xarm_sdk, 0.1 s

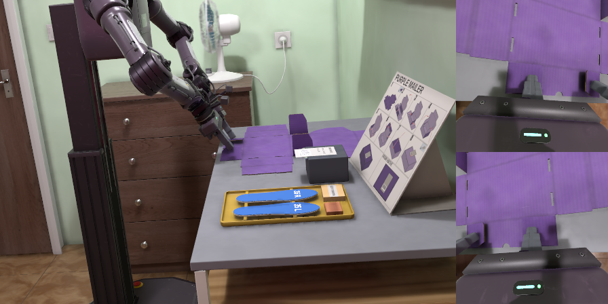R 375 -48 36, 50 15 -85, 0 -99 -17, 0. L 374 110 29, 50 -15 -85, 0 -98 17, 0. Base. Camera 520 -1882 567, -8 95 -29, 99 6 -9
right.set_servo_cartesian([374.6, -48.0, 36.4, -168.6, -29.7, -5.5])
right.set_gripper_position(0)
left.set_servo_cartesian([374.5, 110.4, 28.9, 168.5, -29.4, 5.6])
left.set_gripper_position(0)
base.move(0.0, 0.0, 0.0)

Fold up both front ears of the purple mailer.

right.set_servo_cartesian([375.2, -75.1, 61.8, -168.6, -29.7, -5.4])
left.set_servo_cartesian([375.3, 134.9, 54.3, 168.7, -29.4, 5.6])
left.set_gripper_position(2)
